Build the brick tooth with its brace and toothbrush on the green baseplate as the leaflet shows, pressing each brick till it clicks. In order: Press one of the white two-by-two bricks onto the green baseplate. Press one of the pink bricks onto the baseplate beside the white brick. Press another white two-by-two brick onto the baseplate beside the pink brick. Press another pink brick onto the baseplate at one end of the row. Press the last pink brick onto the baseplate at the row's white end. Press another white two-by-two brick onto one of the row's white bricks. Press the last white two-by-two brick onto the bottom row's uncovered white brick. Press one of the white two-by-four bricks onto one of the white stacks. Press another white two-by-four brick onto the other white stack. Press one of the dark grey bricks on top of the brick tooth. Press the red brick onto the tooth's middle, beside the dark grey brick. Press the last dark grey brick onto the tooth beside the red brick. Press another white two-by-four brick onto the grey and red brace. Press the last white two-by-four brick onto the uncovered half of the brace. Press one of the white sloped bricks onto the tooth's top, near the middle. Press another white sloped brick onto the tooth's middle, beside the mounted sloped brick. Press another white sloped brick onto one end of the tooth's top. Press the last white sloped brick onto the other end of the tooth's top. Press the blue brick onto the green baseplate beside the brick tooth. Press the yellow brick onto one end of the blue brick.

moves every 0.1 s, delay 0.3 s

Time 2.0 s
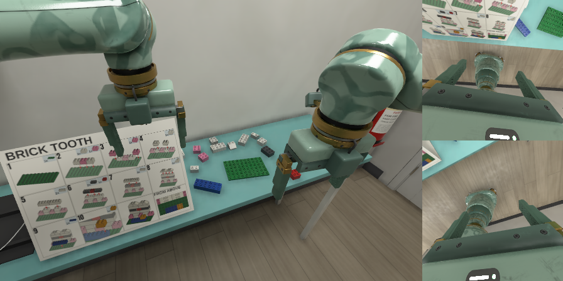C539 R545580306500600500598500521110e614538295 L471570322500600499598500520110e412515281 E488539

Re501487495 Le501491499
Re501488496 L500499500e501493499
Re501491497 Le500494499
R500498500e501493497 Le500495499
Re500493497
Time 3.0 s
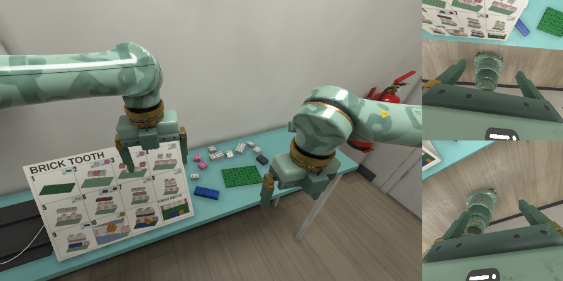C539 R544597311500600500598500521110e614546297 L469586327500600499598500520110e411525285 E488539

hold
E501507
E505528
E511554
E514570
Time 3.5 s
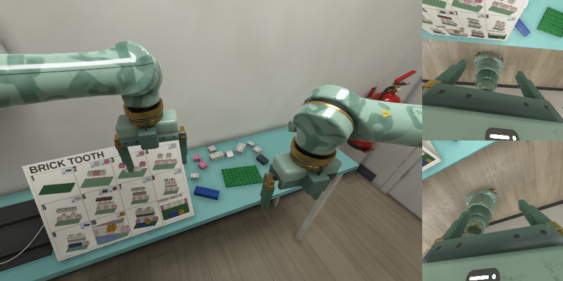C539 R544596311500600500598500521110e614545296 L469586327500600499598500520110e411524285 E488540

E513565
hold
hold
hold
hold
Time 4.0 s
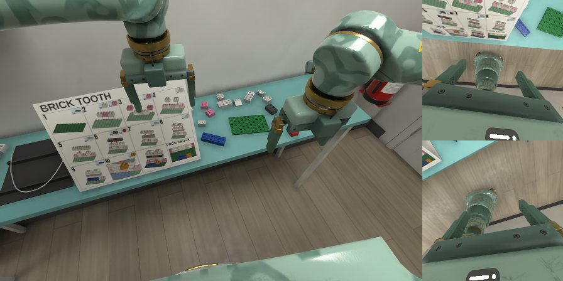C555 R548591312500600500599500515110e617540293 L475580332500600499599500515110e414519293 E491555

hold
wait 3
B502499502
B505497505
B508496507
B510495510
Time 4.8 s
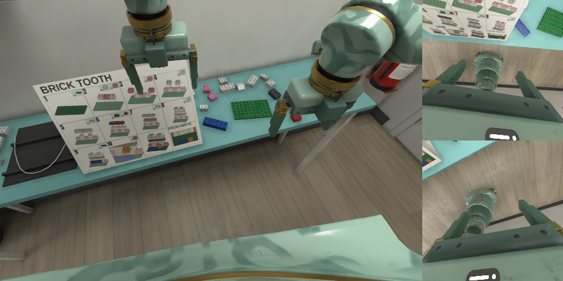C557 R549590312500600500599500515110e618539293 L475579333500600499599500514110e415518294 E491557

L500500500 B512493513
B515492515
B518491517
B521489520
B523488522
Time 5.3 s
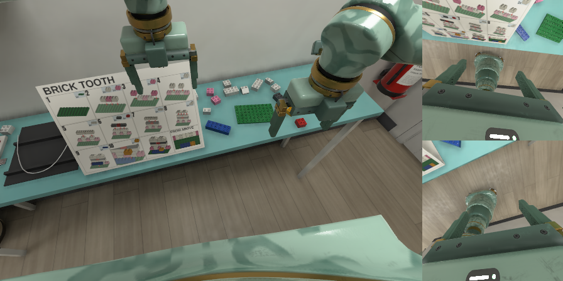C557 R549590312500600500599500515110e618539293 L475579333500600499599500514110e415518294 E491557

B524487524
B525487525
B527486526
B529485528
B530485529
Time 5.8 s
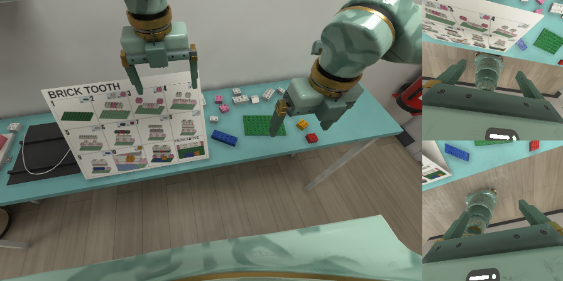C557 R549590312500600500599500515110e618539293 L475579332500600499599500514110e414518294 E491557

B530485529
B530484529
B530484529
B530485529
B530485529
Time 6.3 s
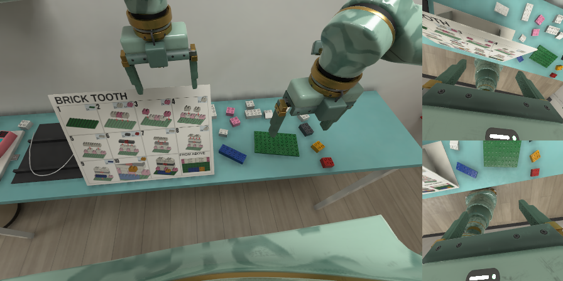C557 R549590312500600500599500515110e618539293 L476579332500600499599500514110e415518294 E491557

B529485528
B527486527
R500499498 B526487526
B525487524
B523488522
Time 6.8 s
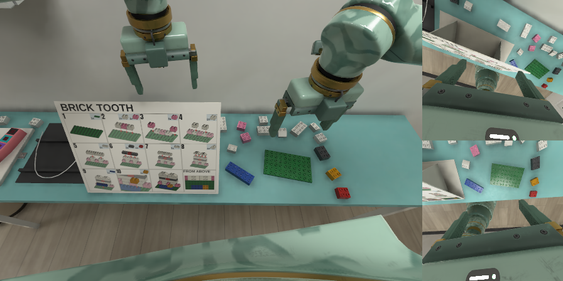C557 R549590312500600500599500515110e618539293 L475579332500600499599500514110e415518294 E491557

B521489520
B518491518
B516492516
B513493513
B511494511
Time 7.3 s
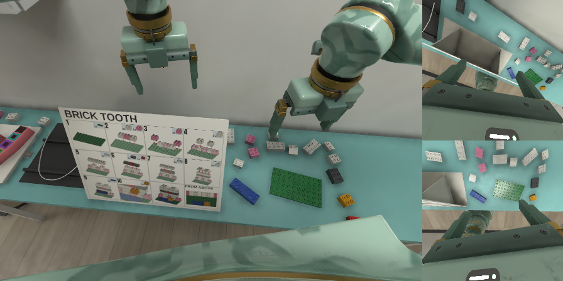C557 R549590312500600500599500515110e618539293 L475579332500600499599500514110e414518294 E491557

B509495508
B506497505
hold
hold
hold
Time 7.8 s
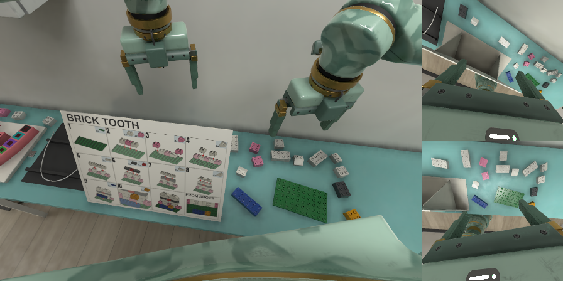C557 R549590312500600500599500515110e618539292 L475579332500600499599500514110e414518294 E491557

hold
hold
hold
hold
R503511506501501500460
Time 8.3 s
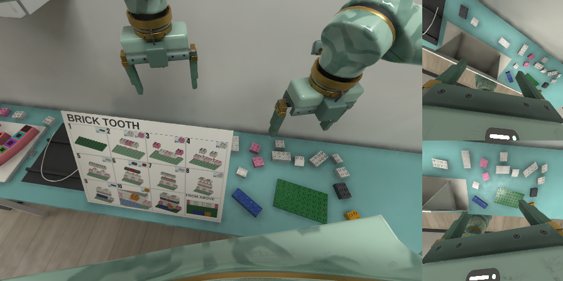C557 R549590312500600500599500515110e618539293 L475579332500600499599500514110e415518294 E491557

R506524513502503500460
R509535519502505501460
R511542523503505501477
R512545525503505500500
R512545526504506500500
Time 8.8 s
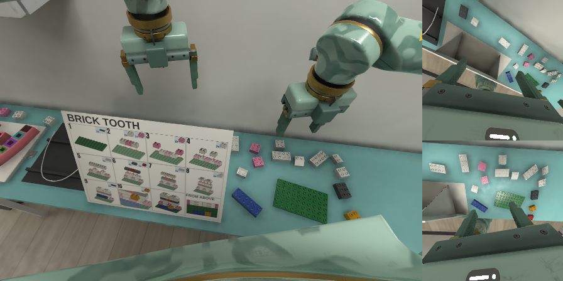C557 R551598316500600502599500511062e619542291 L476579332500600499599500514110e415518294 E491557

R512545526504506501500
R512545526504506501500
R512545525504506500500
R512544525504506500500
R510542523504505500500
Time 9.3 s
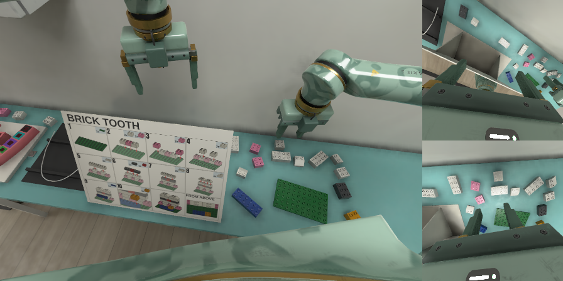C557 R557622330500600507600500501048e618552290 L475579332500600499599500514110e415518294 E491557

R509539519503504500500
R506531513502503500500
R503521508
R501509504
hold
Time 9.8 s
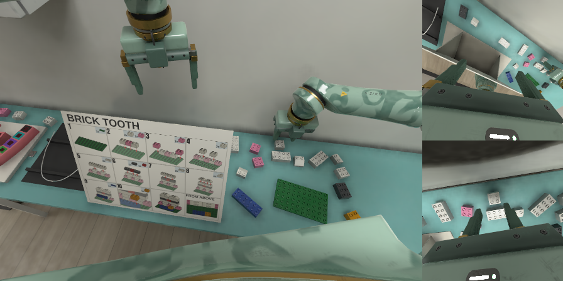C557 R563643340501599511600500492048e613561292 L475579332500600499599500514110e415518294 E491557

R500499500501500500500
hold
R500501500
R501509500
R501518500
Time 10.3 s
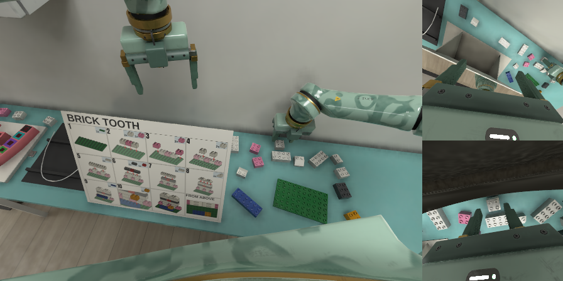C557 R563646341501599512600500492048e613562292 L475579332500600499599500514110e415518294 E491557

R501519499
R501516499
R500510500
R500505500501500500460
R500501500501500500460
